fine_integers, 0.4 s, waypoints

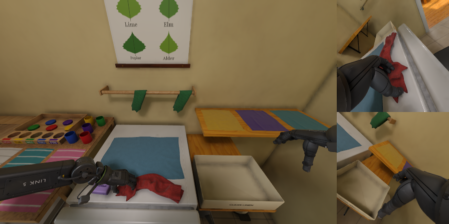R 374 -386 370, 0 0 -100, 100 0 0, 81, tips 13 -10 103, 18 89 104, 3 90 105, -11 90 102, -24 88 86. L 380 190 124, 1 -1 -100, -25 97 -2, 50, tips 13 -10 105, 18 -73 105, 3 -72 104, -11 -70 102, -22 -69 93. Base. Head 0 32. Camera 141 -1 668, 85 0 -52, 0 -100 0
37446,-38629,36975,-22196,-22195,-7,8060,1254,-1035,10329,1775,8899,10427,331,8962,10528,-1055,8990,10218,-2367,8784,8576,37977,18973,12376,-3972,31088,-240,5005,1287,-1003,10459,1766,-7292,10508,299,-7243,10430,-1058,-7047,10244,-2207,-6915,9319,0,0,0,6,5513

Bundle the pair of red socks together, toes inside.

37498,-38616,36978,-22204,-22201,-3,8060,1252,-1034,10330,1776,8898,10428,330,8961,10529,-1056,8989,10218,-2368,8783,8577,37917,19145,11949,-3975,31162,-31,3300,1300,-2638,10238,1767,-6205,10438,391,-6613,10427,-1057,-6364,10246,-2268,-6599,9171,-3,4,1,36,5516
